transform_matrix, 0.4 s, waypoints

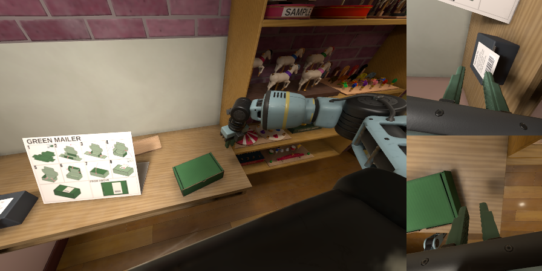R 511 -285 169, 14 2 -99, 15 -99 0, 19. L 426 674 138, 94 -7 -32, -32 2 -95, 30. Base. Camera 115 -26 633, 71 -23 -67, -30 -95 0
right matrix: 0.979 0.146 0.143 0.511 0.145 -0.989 0.020 -0.285 0.144 0.001 -0.990 0.169; gripper: 0.019
left matrix: -0.078 -0.320 0.944 0.426 -0.997 0.023 -0.075 0.674 0.002 -0.947 -0.321 0.138; gripper: 0.030
base: 0.000 0.000 0.000

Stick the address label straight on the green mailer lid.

right matrix: 0.979 0.146 0.143 0.511 0.145 -0.989 0.020 -0.284 0.144 0.001 -0.990 0.169
left matrix: -0.087 -0.251 0.964 0.429 -0.996 0.021 -0.084 0.678 0.001 -0.968 -0.252 0.122
